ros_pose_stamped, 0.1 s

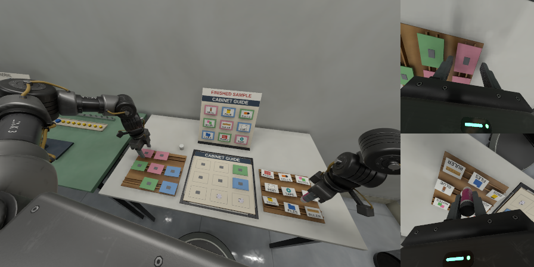R 411 -329 104, 0 0 -100, -71 70 0, 25. L 465 433 32, -2 -1 -100, 100 10 -2, 63. Base. Head 16 47. Camera 127 23 638, 66 19 -73, 28 -96 0
right_pose: {position: {x: 0.4112, y: -0.3289, z: 0.1037}, orientation: {x: 0.386, y: -0.923, z: -0.002, w: 0.000}}
right_gripper: {position: 0.0249}
left_pose: {position: {x: 0.4647, y: 0.4327, z: 0.0318}, orientation: {x: -0.672, y: -0.740, z: 0.009, w: 0.005}}
left_gripper: {position: 0.0633}
base: {forward: 0.0000, left: 0.0000, turn_left: 0.000}
head: {pan: 0.281, tilt: 0.819}

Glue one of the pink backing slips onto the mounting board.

right_pose: {position: {x: 0.4112, y: -0.3293, z: 0.1037}, orientation: {x: 0.386, y: -0.923, z: -0.002, w: 0.001}}
right_gripper: {position: 0.0000}
left_pose: {position: {x: 0.4654, y: 0.4337, z: 0.0291}, orientation: {x: -0.672, y: -0.740, z: 0.007, w: 0.006}}
